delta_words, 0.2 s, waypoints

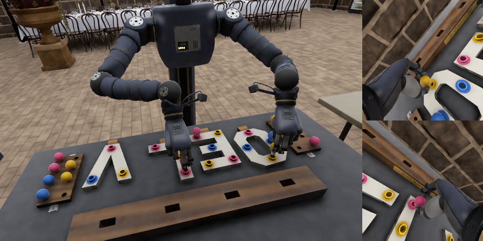R -17 470 454, 0 100 0, 20 0 -98, 26, tips 15 27 124, 24 67 125, 6 67 125, -10 43 56, -22 42 51. L 293 470 499, 0 100 -1, 17 1 99, 25, tips 14 -26 124, 24 -66 125, 6 -66 125, -10 -42 60, -21 -40 55. Base. Camera 553, -3 57 82, 100 6 0

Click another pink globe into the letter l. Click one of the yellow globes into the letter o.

R down 12 tipaway 0 close 15t502514497i499493498m500494498r500500501l500499501 L down 12 tipaway 1 close 15t501494499i499504499m500503499r500499498l500499498 B500500500
